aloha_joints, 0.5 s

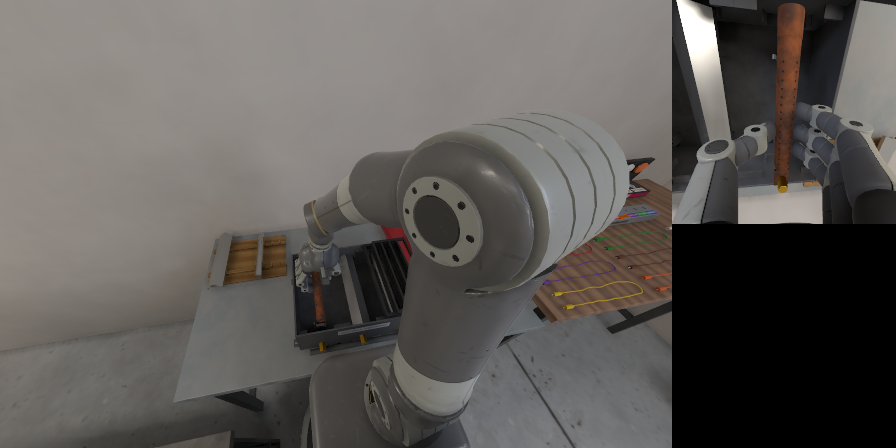R joints -9 3 8 135 -2 46 -92, 401 138 147, 1 12 -99, 0 99 12, 19, tips 0 -21 175, 30 20 178, 0 20 178, -30 20 178. Torso joints 742. Base. Camera 20 143 789, 68 -12 -72, -18 -98 0
[-0.157, 0.059, 0.144, 2.352, -0.041, 0.808, -1.608, 0.12, 0.000, -0.021, 0.175, 0.030, 0.020, 0.178, 0.000, 0.020, 0.178, -0.030, 0.020, 0.178, 0.742, 0.000, 0.000, 0.000]

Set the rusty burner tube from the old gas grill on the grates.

[-0.059, -0.053, 0.043, 2.333, -0.158, 1.005, -1.883, 0.02, 0.000, 0.002, 0.164, 0.030, 0.006, 0.172, 0.000, 0.006, 0.173, -0.030, 0.005, 0.172, 0.742, 0.000, 0.000, 0.000]
